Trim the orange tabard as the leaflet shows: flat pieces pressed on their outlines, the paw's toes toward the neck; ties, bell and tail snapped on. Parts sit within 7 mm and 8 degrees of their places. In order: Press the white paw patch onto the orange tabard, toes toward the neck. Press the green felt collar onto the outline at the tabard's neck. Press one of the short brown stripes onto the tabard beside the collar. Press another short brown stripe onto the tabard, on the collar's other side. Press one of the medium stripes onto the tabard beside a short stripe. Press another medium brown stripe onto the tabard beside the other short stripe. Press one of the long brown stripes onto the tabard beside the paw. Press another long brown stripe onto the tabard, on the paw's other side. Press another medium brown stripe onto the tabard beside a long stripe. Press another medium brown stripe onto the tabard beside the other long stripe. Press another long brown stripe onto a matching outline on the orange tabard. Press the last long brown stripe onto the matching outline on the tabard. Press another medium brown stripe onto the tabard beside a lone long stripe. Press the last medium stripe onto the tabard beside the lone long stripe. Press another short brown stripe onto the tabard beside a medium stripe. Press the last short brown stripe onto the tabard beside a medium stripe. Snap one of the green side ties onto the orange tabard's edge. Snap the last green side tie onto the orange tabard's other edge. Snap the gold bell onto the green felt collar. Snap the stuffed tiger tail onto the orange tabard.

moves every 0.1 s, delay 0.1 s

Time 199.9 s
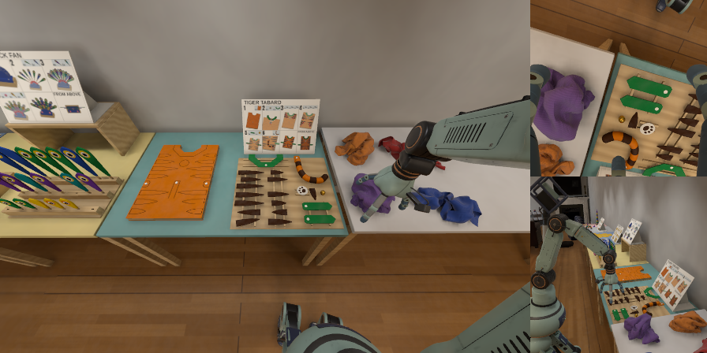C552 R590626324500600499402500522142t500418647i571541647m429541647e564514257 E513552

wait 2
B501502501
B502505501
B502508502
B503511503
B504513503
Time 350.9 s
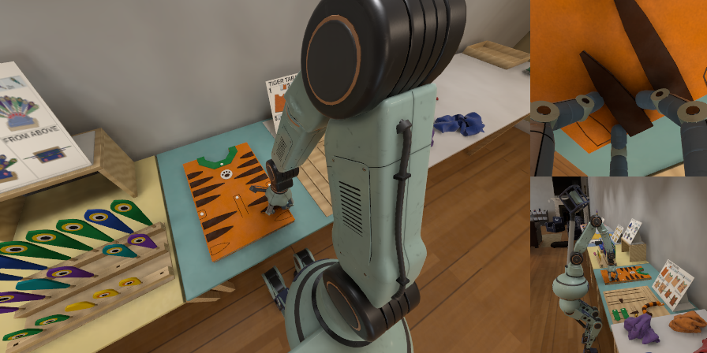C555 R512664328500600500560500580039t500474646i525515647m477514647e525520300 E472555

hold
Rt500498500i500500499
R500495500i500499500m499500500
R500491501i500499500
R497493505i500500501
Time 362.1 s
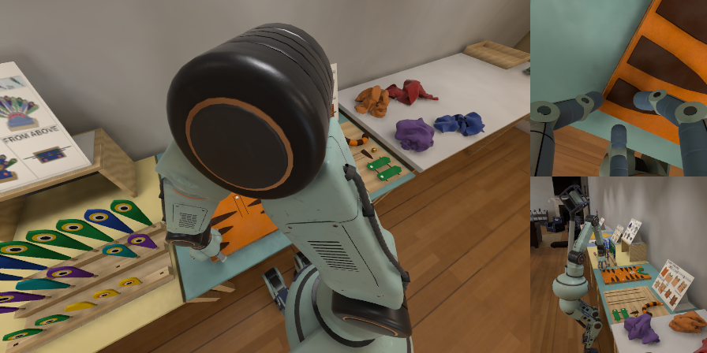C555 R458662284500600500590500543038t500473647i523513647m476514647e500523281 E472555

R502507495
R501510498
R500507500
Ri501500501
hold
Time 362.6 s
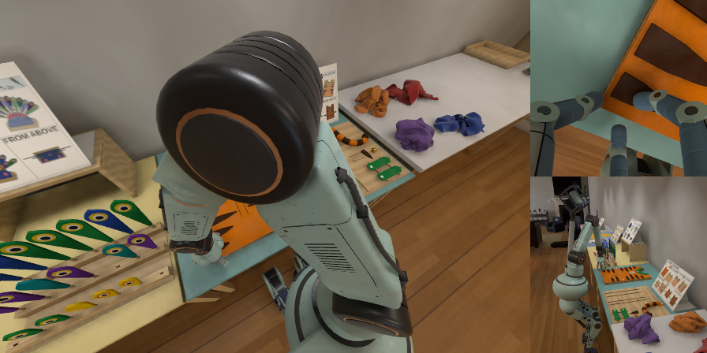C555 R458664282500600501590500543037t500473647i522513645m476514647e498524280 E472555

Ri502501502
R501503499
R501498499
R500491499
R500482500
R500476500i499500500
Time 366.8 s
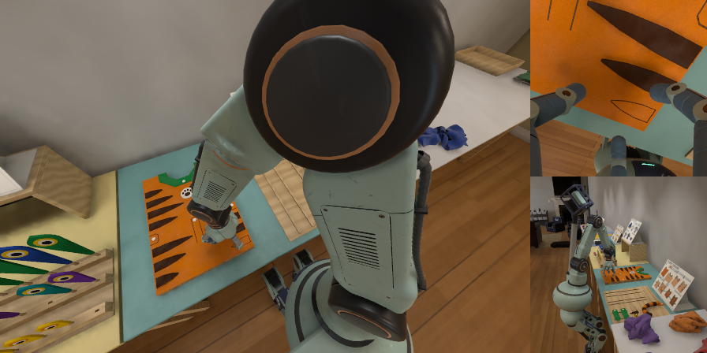C555 R471654297500600497594501535075t500454646i539522646m461523646e514516284 E472555

R535501542499507500500
R536501540499507500500
R537502538499508500500
R540502536499508500500
R543501535498507500500
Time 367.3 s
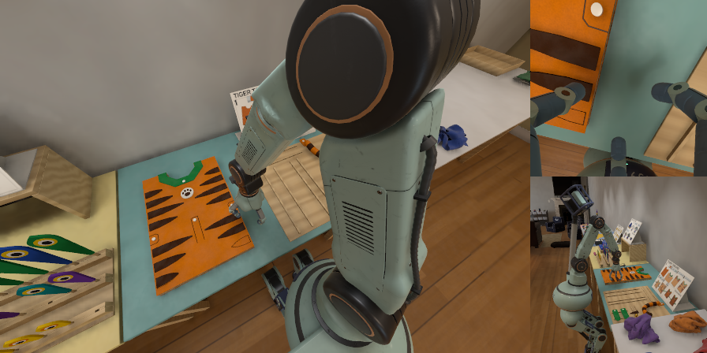C555 R490655319498600494598504521076t500454646i540523646m460523646e522517292 E472555

R544501532498507500500
R545502529499507500500
R546502526499507500500
R548502525499507500500
R549502524499507500500
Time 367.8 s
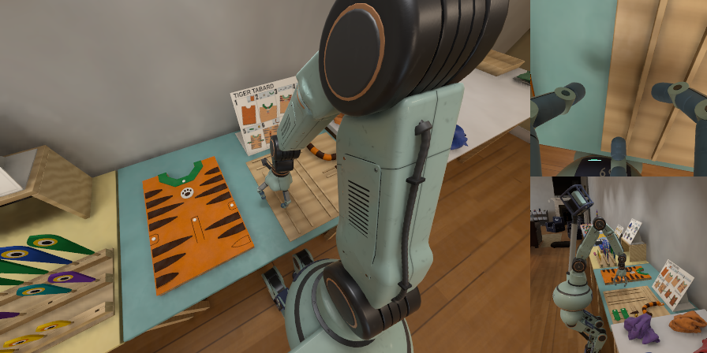C555 R514655336495599490600506507076t500454646i540523646m460523646e530518299 E472555

R549502524499508500500
R548502525498508500500
R546502527498507500500
R545502529498507500500
R544502532499507500500
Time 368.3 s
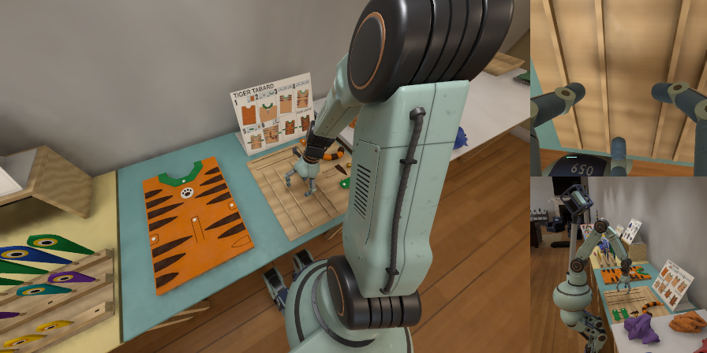C555 R542656351491599488599508491076t500454646i540523646m460523646e543523311 E472555

R542502533499507500500
R542502534499507500500
R542502534499507501500
R541502533499507501500
R541502532499507501500
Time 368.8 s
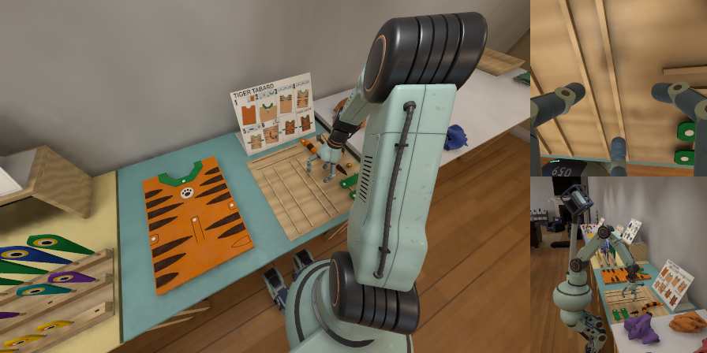C555 R563657367487598486597510479076t500454646i540523646m460523646e552530320 E472555

R539501531499507501500
R530501525499505500500
R520501517500503500500
R510501508
hold
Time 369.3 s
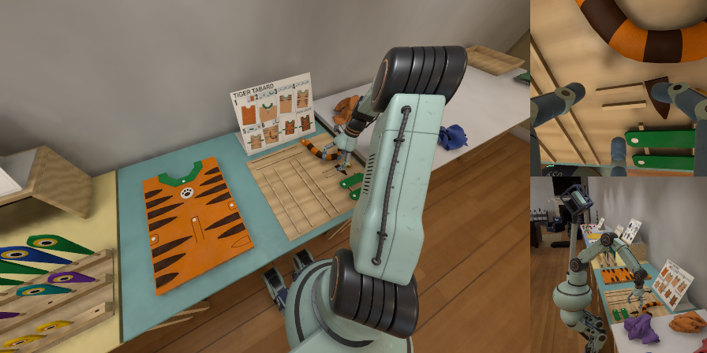C555 R581658382484598486594511468076t500454646i540523646m460523646e564542329 E472555

hold
hold
hold
R499509502500501500500
R498517503
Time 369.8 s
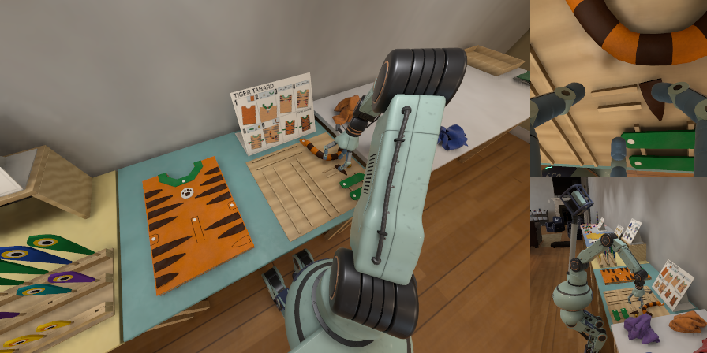C555 R581658382484598486594511468076t500454646i540523646m460523646e564542330 E472555

R498518502
R499515501500500499500
R500511500
R500507499
R501504497
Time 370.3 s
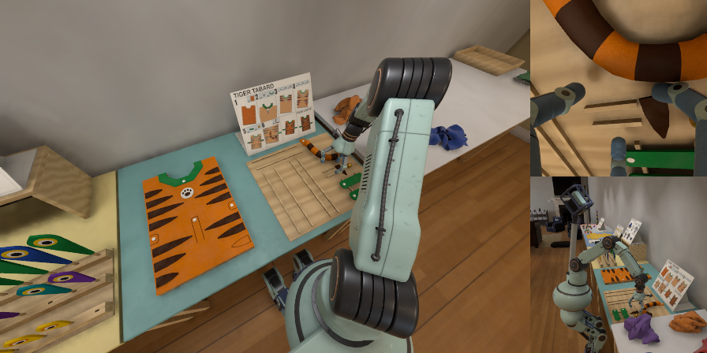C555 R581666383485598486594510468076t500454646i540523646m460523646e564546332 E472555

R501502495
R502500490
R503500486
R503500487
R502499490
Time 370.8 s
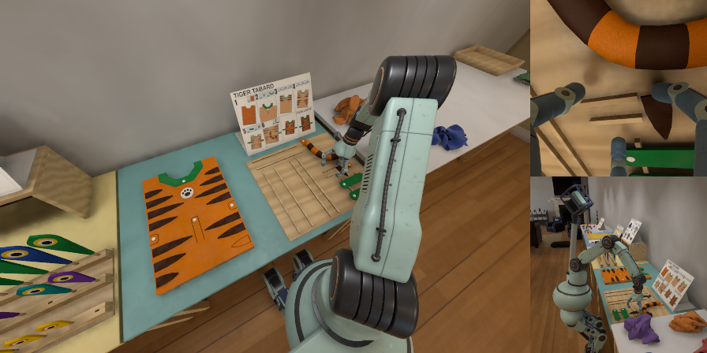C555 R582667378485598486594510468076t500454646i540523646m460523646e565544330 E472555

R501498495
R500496500
R499491502
R499486502
R500482501
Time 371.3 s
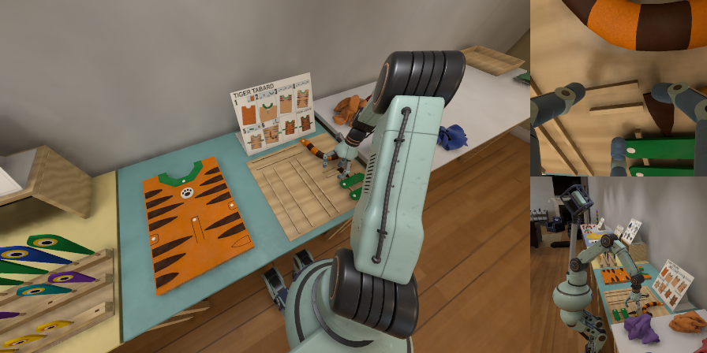C555 R582665376485598486594510468076t500454646i540523646m460523646e564542329 E472555

R500481500
R500488500
R500496500
hold
hold
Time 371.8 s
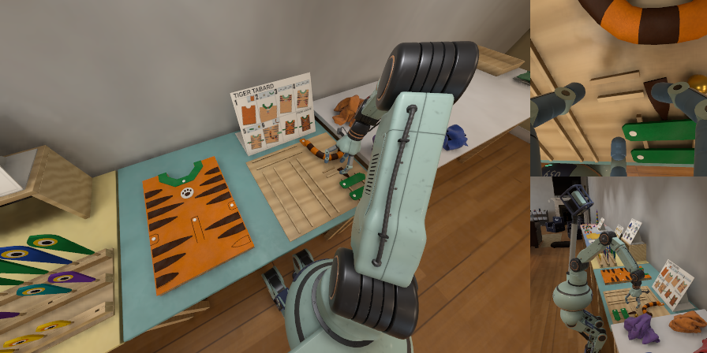C555 R582658377485598486594510468076t500454646i540523646m460523646e563539326 E472555

R500495499504500496500
R499490499508500492500
R498488499509500490500
R499489499508500490500
R500493500505500494500
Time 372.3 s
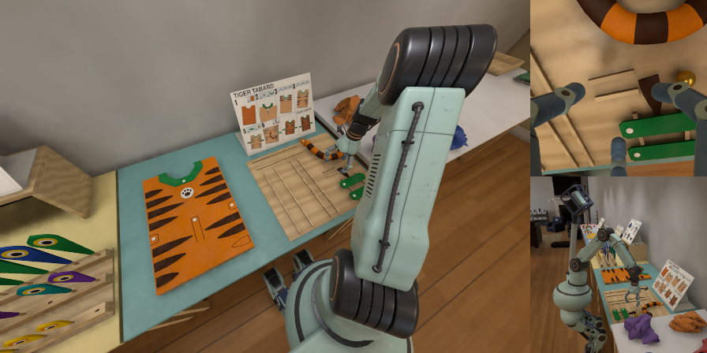C555 R582654377496600497595503468076t500454646i540523646m460523646e559533322 E472555

R499498500502500498500
R500500500
hold
hold
Rt500495502i505503502m496503502
Rt500483503i515509503m486508503
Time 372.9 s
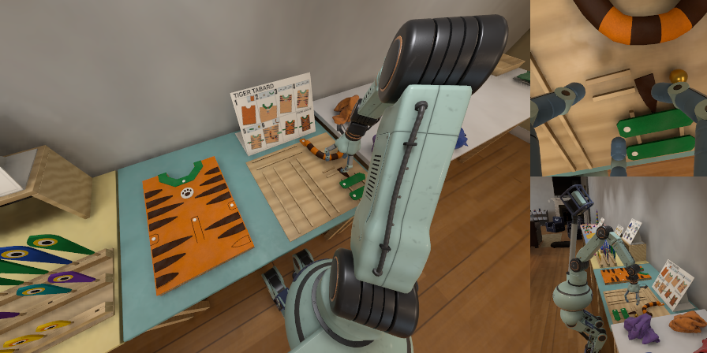C555 R582653377500600500595500468077t500453646i540523646m460523646e557530319 E472555

Rt500472502i524514502m476514502
Rt500473499i525514498m475514498
Rt500484498i517510497m483510497
Rt500490498
hold
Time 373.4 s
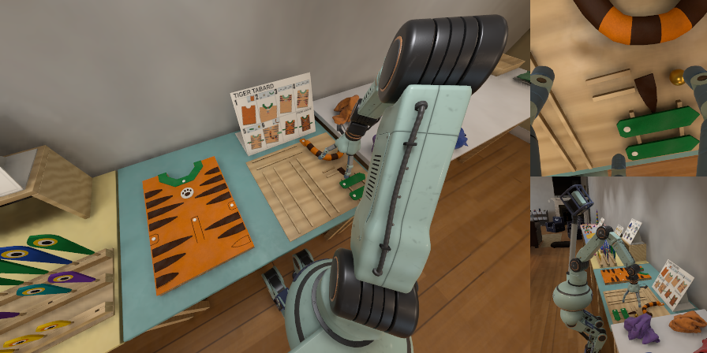C555 R582653377500600500595500468142t500421648i569540647m431540647e557530319 E472555

Rt500498499
Rt500507500i495497500m505497500
R502500500500502500500t500513500i490494500m510494500
R504500501500505499500t500512500i490494500m510494500
R506501501500510499500t500509499i491495499m509495499
R507500501500514500500t500506499i491495499m509495499
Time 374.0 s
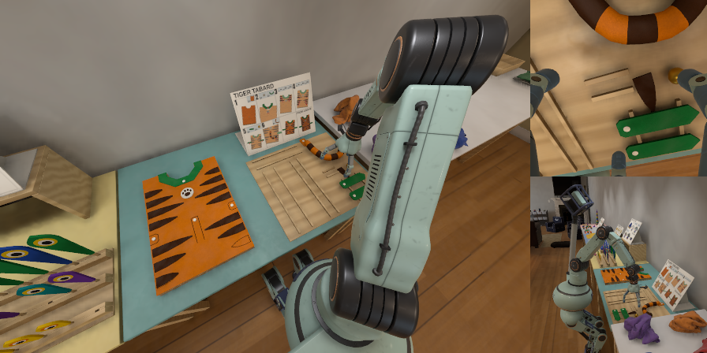C555 R583653377500600500593500464123t500430647i560535647m440535647e558530319 E472555

R510500502500516500500t500505500i490494500m510494500
R512501502500516500500t500506500i490494500m511494500
R512504502500517500500t500507500i489494500m511494500
R512507502500517500500t500508500i490494500m510494500
R510508502500516500500t500508500i490494498m510494497
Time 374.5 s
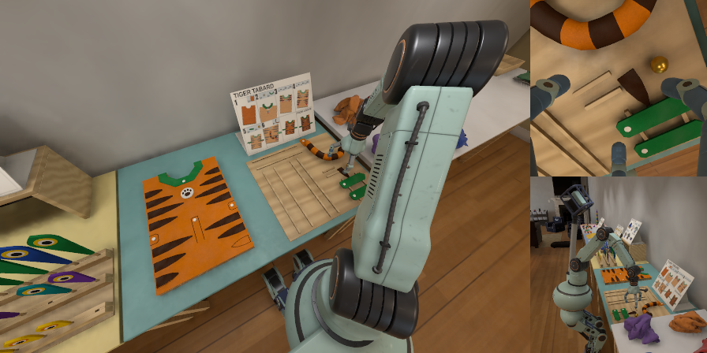C555 R588654378500600500580500439096t500439647i547527647m454527647e560532320 E472555

R508510501500517500500t500509500i490494493m510494493
R505509500500516500500t500509500i490494490m511494488
R504508500500515500500t500509500i489494489m511494489
R503506501500511500500t500512493i490494492m510494493
R502504501500507500500t500512490i495497496m503498497
